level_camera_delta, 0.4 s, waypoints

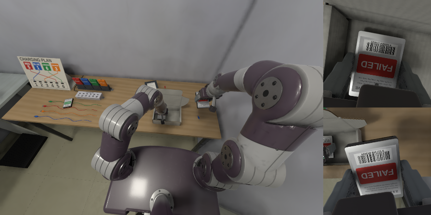R 241 517 397, -1 94 35, 100 -1 5, 69. L 1 822 476, 1 94 34, 100 2 -9, 69. Base. Camera 862, 0 84 55, 100 0 0

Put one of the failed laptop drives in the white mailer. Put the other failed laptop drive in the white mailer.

R499500500500500500490 L497518504500500500515 B500500500
